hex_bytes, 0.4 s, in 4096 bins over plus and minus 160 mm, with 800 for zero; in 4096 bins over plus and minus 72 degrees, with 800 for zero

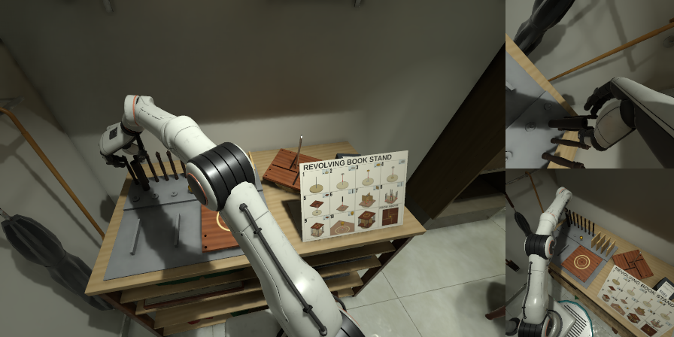R -477 543 643, -8 91 42, -98 0 -20, 48, tips 21 32 177, 34 101 178, 9 101 178, -14 57 94, -30 56 85. Base. Camera 1568, 0 67 74, 100 0 0

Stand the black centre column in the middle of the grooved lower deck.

7F7800813800800800A5D800800800800800800800800800800800800800800800800800800
